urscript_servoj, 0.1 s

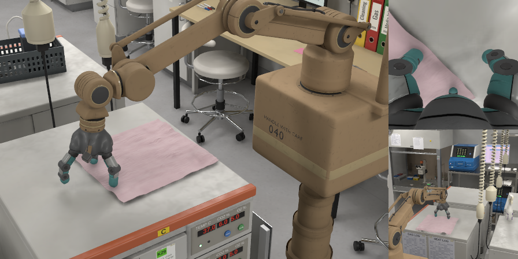R joints 0 73 107 0 82 61, 827 -5 1187, 14 0 -99, 48 -88 7, 113, tips 0 -67 120, 56 33 120, -60 34 119. Torso joints 398. Camera 1254 1091 1957, -48 -72 -49, -83 56 0
servoj([0.0071, 1.2675, 1.8736, 0.0011, 1.4330, 1.0618])
rq_move(37)
set_thumb([0.000, -0.067, 0.120])
set_index([0.056, 0.033, 0.120])
set_middle([-0.060, 0.034, 0.119])
set_torso([0.398])

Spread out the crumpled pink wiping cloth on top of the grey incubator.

servoj([0.0085, 1.2536, 1.8767, 0.0103, 1.4227, 1.0581])
rq_move(43)
set_thumb([0.000, -0.066, 0.121])
set_index([0.056, 0.032, 0.120])
set_middle([-0.057, 0.033, 0.120])
